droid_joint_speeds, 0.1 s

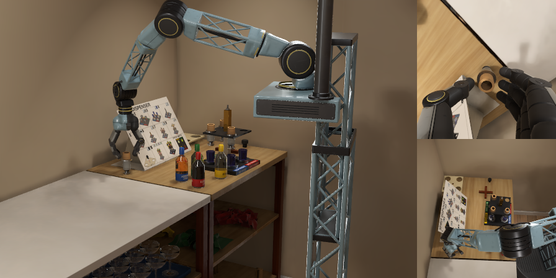R joints -15 69 -33 83 -132 -43 113, 813 -73 101, 0 1 -100, 87 49 0, 51, tips 0 -38 176, 30 35 178, 0 36 178, -30 35 178. Torso joints 707. Base. Camera -310 2367 827, 28 -93 -24, -96 -29 1

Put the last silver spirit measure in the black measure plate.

[-0.01, 0.04, -0.01, -0.03, 0.01, 0.01, 0.03, 0.67, 0.000, 0.000, 0.000, 0.000, 0.000, 0.000, 0.000, 0.000, 0.000, 0.000, 0.000, 0.000, 0.000, 0.000, 0.000, 0.00]
